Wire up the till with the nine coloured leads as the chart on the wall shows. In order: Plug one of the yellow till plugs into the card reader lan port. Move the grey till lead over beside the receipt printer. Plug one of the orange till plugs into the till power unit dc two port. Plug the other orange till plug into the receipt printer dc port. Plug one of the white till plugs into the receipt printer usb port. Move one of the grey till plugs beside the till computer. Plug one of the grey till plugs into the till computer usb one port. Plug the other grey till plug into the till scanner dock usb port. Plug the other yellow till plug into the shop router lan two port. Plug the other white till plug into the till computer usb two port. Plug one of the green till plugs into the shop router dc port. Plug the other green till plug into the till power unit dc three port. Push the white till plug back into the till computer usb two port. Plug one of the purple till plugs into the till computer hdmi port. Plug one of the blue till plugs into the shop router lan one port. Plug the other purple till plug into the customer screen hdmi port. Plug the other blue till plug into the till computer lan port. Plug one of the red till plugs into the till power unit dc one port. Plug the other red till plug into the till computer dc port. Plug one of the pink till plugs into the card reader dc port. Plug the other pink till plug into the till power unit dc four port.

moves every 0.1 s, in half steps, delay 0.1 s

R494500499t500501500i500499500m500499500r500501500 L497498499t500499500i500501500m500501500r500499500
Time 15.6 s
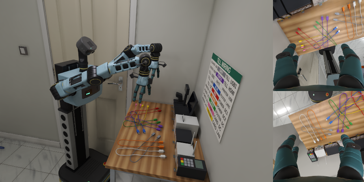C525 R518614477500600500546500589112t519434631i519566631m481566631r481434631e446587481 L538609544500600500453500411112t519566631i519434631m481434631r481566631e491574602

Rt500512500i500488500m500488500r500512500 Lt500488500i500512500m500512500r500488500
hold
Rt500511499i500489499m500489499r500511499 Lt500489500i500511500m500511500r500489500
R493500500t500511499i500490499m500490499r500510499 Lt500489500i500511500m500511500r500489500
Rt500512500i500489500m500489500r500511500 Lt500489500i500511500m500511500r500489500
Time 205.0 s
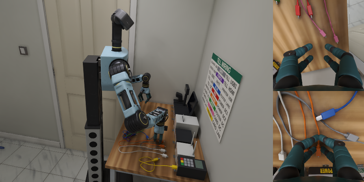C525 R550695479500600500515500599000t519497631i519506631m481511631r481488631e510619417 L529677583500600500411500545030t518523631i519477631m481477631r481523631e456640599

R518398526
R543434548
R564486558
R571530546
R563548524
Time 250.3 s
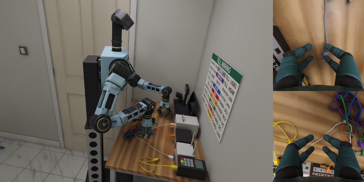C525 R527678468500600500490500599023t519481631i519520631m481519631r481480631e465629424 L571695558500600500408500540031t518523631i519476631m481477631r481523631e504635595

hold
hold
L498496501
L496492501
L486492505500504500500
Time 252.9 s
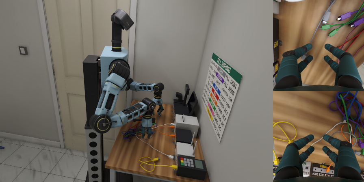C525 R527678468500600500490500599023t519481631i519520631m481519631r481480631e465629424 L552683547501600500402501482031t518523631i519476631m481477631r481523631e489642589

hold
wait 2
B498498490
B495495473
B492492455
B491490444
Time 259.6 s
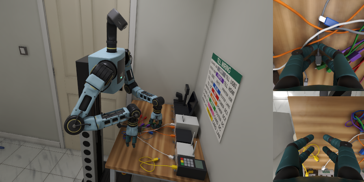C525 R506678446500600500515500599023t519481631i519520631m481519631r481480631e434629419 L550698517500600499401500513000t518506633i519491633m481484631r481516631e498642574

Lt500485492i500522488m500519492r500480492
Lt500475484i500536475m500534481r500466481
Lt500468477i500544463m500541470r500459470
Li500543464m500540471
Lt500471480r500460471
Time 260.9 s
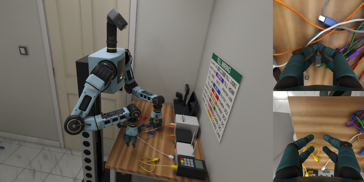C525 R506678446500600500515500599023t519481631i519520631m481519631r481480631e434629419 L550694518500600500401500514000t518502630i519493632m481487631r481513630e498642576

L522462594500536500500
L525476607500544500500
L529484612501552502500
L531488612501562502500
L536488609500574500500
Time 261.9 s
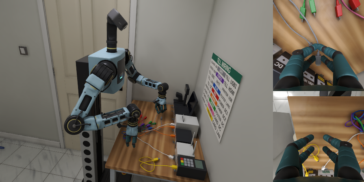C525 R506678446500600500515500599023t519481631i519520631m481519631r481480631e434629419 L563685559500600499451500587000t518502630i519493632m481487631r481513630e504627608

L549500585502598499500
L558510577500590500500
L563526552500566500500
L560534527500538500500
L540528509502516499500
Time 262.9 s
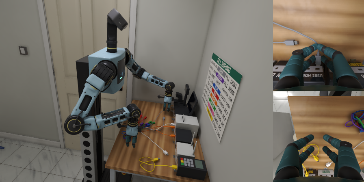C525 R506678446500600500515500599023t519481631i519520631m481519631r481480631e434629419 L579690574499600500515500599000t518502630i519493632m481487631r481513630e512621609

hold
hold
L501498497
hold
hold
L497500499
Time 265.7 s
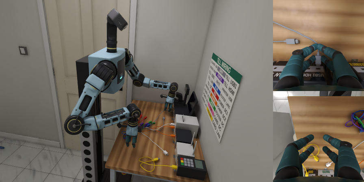C525 R506678446500600500515500599023t519481631i519520631m481519631r481480631e434629419 L581690573485599502515500599000t518502630i519493632m481487631r481513630e515631590

hold
hold
hold
L500500500
hold
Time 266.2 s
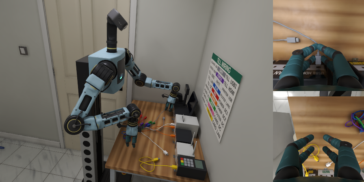C525 R506678446500600500515500599023t519481631i519520631m481519631r481480631e434629419 L582689573483599503515500599000t518502630i519493632m481487631r481513630e517630589

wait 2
L498498501
L501496502
L504496502
L506496501
L509498499
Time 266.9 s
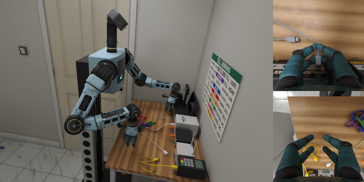C525 R506678446500600500515500599023t519481631i519520631m481519631r481480631e434629419 L583689573483599503515500599000t518502630i519493632m481487631r481513630e518629589

L510498498
L510498498
L512498499
L513498498
L516498499
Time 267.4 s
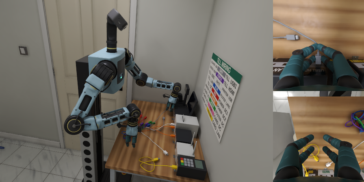C525 R506678446500600500515500599023t519481631i519520631m481519631r481480631e434629419 L585689573483598503515500599000t518502630i519493632m481487631r481513630e520628587

L518498497
L520500498
hold
hold
hold
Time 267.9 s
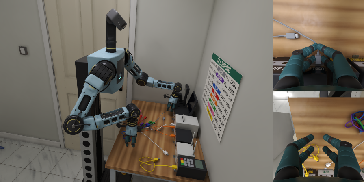C525 R505678446501600500515500599023t519481631i519520631m481519631r481480631e434629419 L586689572482598503515500599000t518502630i519493632m481486631r481513630e522627586

hold
L504496499t500473481i500541466m500539472
L498496501t500483488i500531477m500531481r500470481
Lt500504497i500506493m500509495r500491495
L497494499498500497500t500519501i500486499m500493500r500508500
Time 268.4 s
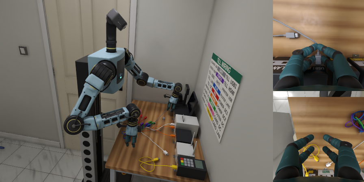C525 R506678446500600500515500599023t519481631i519520631m481519631r481480631e434629419 L586689572483598503515500599000t518503630i519494631m481486631r481513630e521628587

L493474500498500490500t500519501i500482500m500490500r500511500
L486454497496494481500t500514502i500482502m500490501r500511501
L474442487499472474500i500491501m500494501r500506501
L466442472501446473500i500497500m500498500r500502500
L464456459501426480500
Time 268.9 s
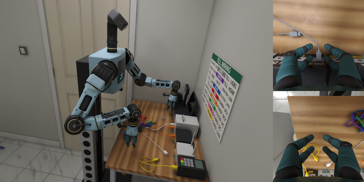C525 R506678446500600500515500599023t519481631i519520631m481519631r481480631e434629419 L584683571493600501508500600030t518523631i519477631m481476631r481524631e513632591

L466474451500414490500r500499500e460534460
L468486447499410498500
L470492446500408500500
L470492446500408500500
L468492447500408500500
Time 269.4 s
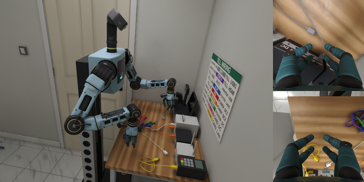C525 R506678446500600500515500599023t519481631i519520631m481519631r481480631e434629419 L578678561500600500449500586030t518523631i519476631m481476631r481523631e506638582

L469492448500408500500
L469494448500410500500
L471500447500412500500
L471506452500416500500
L479524463498436501500
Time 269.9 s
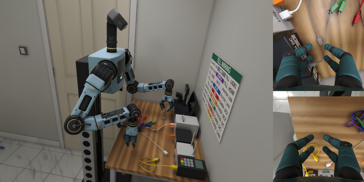C525 R506678446500600500515500599023t519481631i519520631m481519631r481480631e434629419 L572677550500600500407500538030t518523631i519476631m481476631r481523631e500641569

L485536479500458500500
L492534491
L495520496500492500500
hold
hold
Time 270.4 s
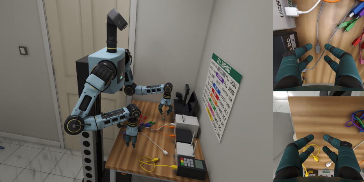C525 R506678446500600500515500599023t519481631i519520631m481519631r481480631e434629419 L570682546500600500401500514030t518523631i519476631m481476631r481523631e497642565

hold
L498518501
L500540500t500495499i500507499m500507499r500493499
L501560502t500498500i500502500m500503500r500498500
L502568499t500494499i500509498m500509498r500491498
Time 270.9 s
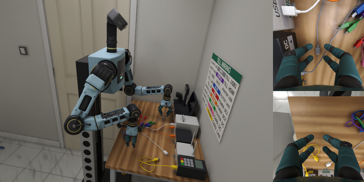C525 R506678446500600500515500599023t519481631i519520631m481519631r481480631e434629419 L570688546500600500401500514024t518520631i519480630m481480630r481520631e497642565

L502566499t500501501i500499501m500499501r500501501
L500556500m500498501r500502501
L500536500t500503500r500504501
L498518501t500501500
hold
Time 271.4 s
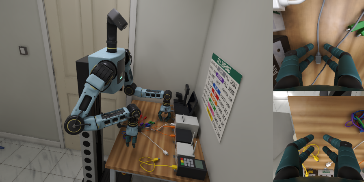C525 R506678446500600500515500599023t519481631i519520631m481519631r481480631e434629419 L571698546500600500401500514025t518521631i519479631m481479631r481520631e497642565

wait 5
Lr500501500
hold
hold
Lt500494500i500506500m500505500r500495500
L498500504
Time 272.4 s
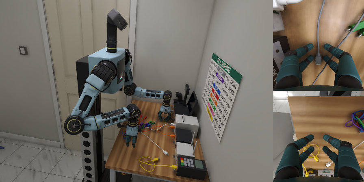C525 R506678446500600500515500599023t519481631i519520631m481519631r481480631e434629419 L571698546500600500401500514023t518520631i519480631m481480631r481520631e497642565

Lt500494500i500506500m500505500r500495500
Lt500494500i500506500m500505500r500495500
Lt500494500i500506500m500505500r500495500
Lt500494500i500506500m500501500r500499500
Lt500494500i500506500
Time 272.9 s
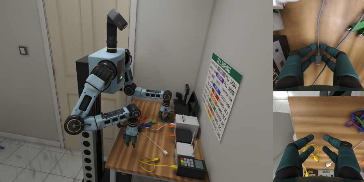C525 R506678446500600500515500599023t519481631i519520631m481519631r481480631e434629419 L571698546500600500401500514004t518510631i519489631m481485632r481515632e497642565

Lt500494499i500506499m500500499r500500499
Lt500494499i500506499
Lt500493499i500507499
Lt500493497i500510496m500509497r500491497
Lt500482490i500527484m500526488r500474488
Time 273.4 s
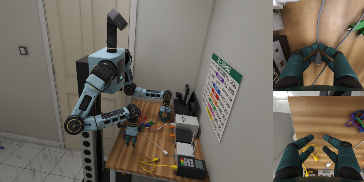C525 R506678446500600500515500599023t519481631i519520631m481519631r481480631e434629419 L571698546500600500401500514000t518507633i519491633m481485631r481515631e497642565

Lt500472481i500540469m500539475r500461475
Lt500469478i500542464m500541470r500459470
Li500541466
Lt500471479r500460471
hold
hold
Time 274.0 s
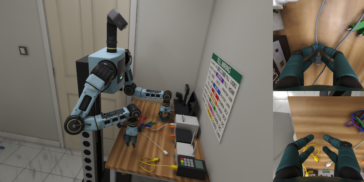C525 R506678446500600500515500599023t519481631i519520631m481519631r481480631e434629419 L571698546500600500401500514000t518503630i519494631m481487631r481513630e497642565

Lt500473481
hold
L498486501
L498464501
L500436507500504500500
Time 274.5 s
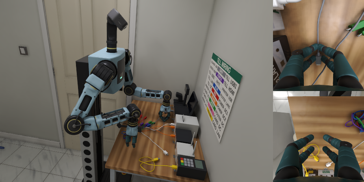C525 R506678446500600500515500599023t519481631i519520631m481519631r481480631e434629419 L571696546500600500401500514000t518503630i519494631m481487631r481513630e496642565

L501410519500512500500
L502408545500530500500
L505428577500554500500
L506456603501574502500
L508478621501586502500
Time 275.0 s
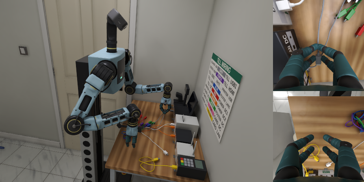C525 R506678446500600500515500599023t519481631i519520631m481519631r481480631e434629419 L572681558500600500410500544000t518503630i519494631m481487631r481513630e498642574

L509492625500590500500e505482599
L508498628500592500500e502476598
L508500628500592500500
L508500628500592500500
L508500628500592500500
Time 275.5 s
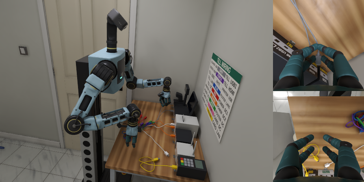C525 R506678446500600500515500599023t519481631i519520631m481519631r481480631e434629419 L574681584500600500456500590000t518503630i519494631m481487631r481513630e499637594

L510500627500592500500
L517510620502588499500
L531528605502580499500
L542542578502562499500
L544548542
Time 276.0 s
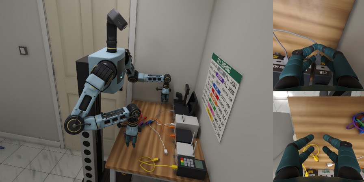C525 R506678446500600500515500599023t519481631i519520631m481519631r481480631e434629419 L579685605499600499508501600000t518503630i519494631m481487631r481513630e503628608

L537540515502516499500
L522526500
hold
hold
hold
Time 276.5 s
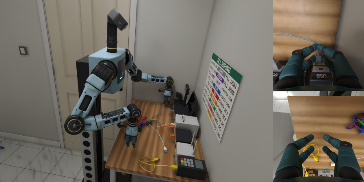C525 R506678446500600500515500599023t519481631i519520631m481519631r481480631e434629419 L584690607499600500515500599000t518503630i519494631m481487631r481513630e508627606

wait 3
L499498498
L499498498
hold
L499498498
hold
hold
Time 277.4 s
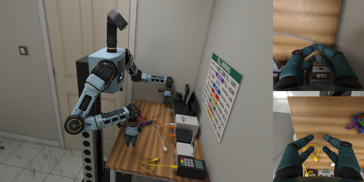C525 R506678446500600500515500599023t519481631i519520631m481519631r481480631e434629419 L584690607500600500514500599000t518503630i519494631m481487631r481513630e508627605

L504498502501502504500
L510496508501502509500
L515496511502502513500
L515496511502502513500
L515496507
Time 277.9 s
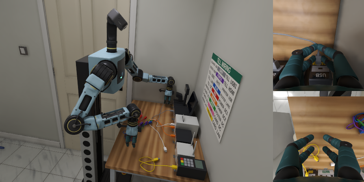C525 R506678446500600500515500599023t519481631i519520631m481519631r481480631e434629419 L586690608495600501515500599000t518503630i519494631m481487631r481513630e514625604

L514496503501502504500
hold
hold
L500498500
hold
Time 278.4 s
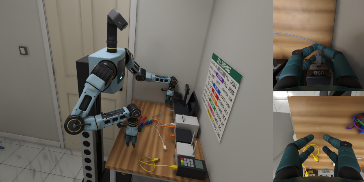C525 R506678446500600500515500599023t519481631i519520631m481519631r481480631e434629419 L588690609491600501516501599000t518503630i519494631m481487631r481513630e517623602

hold
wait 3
L500498500
L501498502
L504498499
L506498498
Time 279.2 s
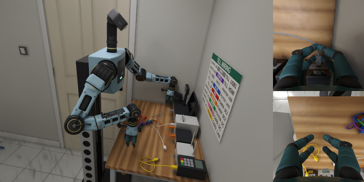C525 R506678446500600500515500599023t519481631i519520631m481519631r481480631e434629419 L588690609491600501516500599000t518503630i519494631m481487631r481513630e518623602

L509498499
L509498499
L510498498
L512496496
L515498497
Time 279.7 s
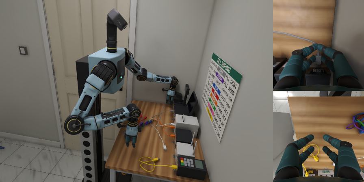C525 R506678446500600500515500599023t519481631i519520631m481519631r481480631e434629419 L590690609491600501516500599000t518503630i519494631m481487631r481513630e520622601

L517498496
L519498496
L521498495
L519498496
hold
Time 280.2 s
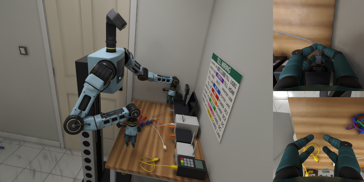C525 R505678446501600500515500599023t519481631i519520631m481519631r481480631e434629419 L592690608490600501516501599000t518503630i519494631m481487631r481513630e523620599

hold
hold
R529502489500488500500t500496500i500503500m500504500r500497500 L506498498t500477484i500538470m500538473r500462474
R558506479500472500500 L500498500t500492493i500521485m500523487r500477487
R600510465500452500500i500503500 L499498498t500511500i500495497m500501498r500499498
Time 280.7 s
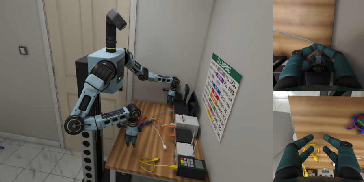C525 R509678445501600500509500600027t519478631i519521631m481521631r481479631e438630418 L592690608491600501516500599000t518503629i519494631m481487631r481513631e523621599

R626512454500438500500e619516468 L499494498501500497500t501519501i500483500m500490500r500510500
R642516448500432500500e633510474 L494474495500500493500t500517502i500480501m500489500r500511500
R639520448500432500500e628502482 L479454488498500490500t500511502i500484502m500490501r500510501
R605532459499446498500 L445442470498500487500i500494501m500496501r500507501
R567542473501464497500 L410446448496500488500m500500501r500503500e392540538
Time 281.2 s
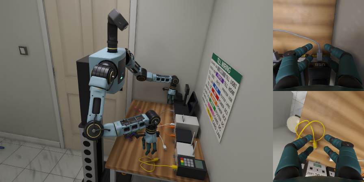C525 R536683436499600500466499594030t519477631i519523631m481523631r481477631e463632413 L590684606496600501516499599031t518523631i519476631m481476631r481525631e515624604

R531536486 L384460427497500492500i500501500m500501500r500499500
R512522492501492497500 L373476418r500498500
R503508498 L371488412
L370494410
R498500501499500498500 L369496409
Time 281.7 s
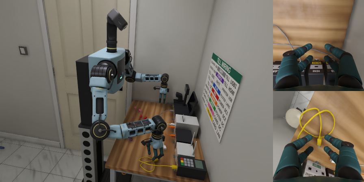C525 R540687434500600500458499591030t519477631i519523631m481523631r481477631e466632413 L566679590501600501516499599031t518523631i519476631m481477631r481524631e491631609

L367496410e401514491
L367496410
R497500499 L366496413
L369496413498498501500
L376496416
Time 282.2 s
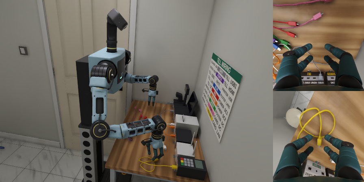C525 R540687434500600500458500591030t519477631i519523631m481523631r481477631e466632413 L539678572501600501516499599031t518523631i519476631m481477631r481524631e471632607

L394496428
L417496443
L447498466
L473498482
hold
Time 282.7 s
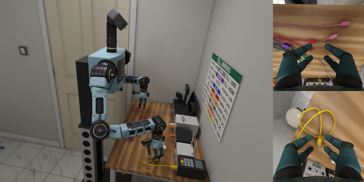C525 R540687434500600500458500591030t519477631i519523631m481523631r481477631e466632413 L524678562501600500515500599031t518523631i519476631m481477631r481523631e461630606

hold
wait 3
R499498498 L497500502
hold
hold
hold
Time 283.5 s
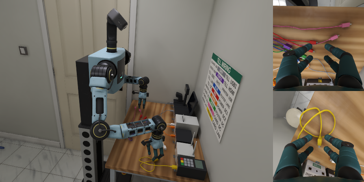C525 R540687434500600500458500591030t519477631i519523631m481523631r481477631e466632413 L523678562500600500515500599031t518523631i519476631m481477631r481523631e461630606

R497516499500504500500 L497500499
R499532498500506500500
R500544500500508500500
R499542498
R502528492
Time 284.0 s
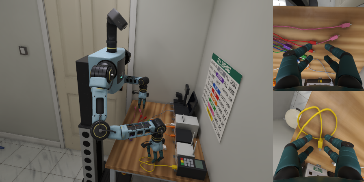C525 R540693433500600500461500592030t519477631i519523631m481523631r481477631e466633414 L523678561500600500515500599031t518523631i519476631m481477631r481523631e461630606

R504514485
R507504478
R509500474
R509498474
R510498476
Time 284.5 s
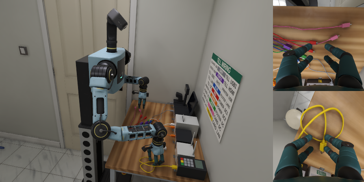C525 R542695429500600500462500592030t519477631i519523631m481523631r481477631e467632414 L523678561500600500515500599031t518523631i519476631m481477631r481523631e461630606

R506498484
hold
hold
hold
hold
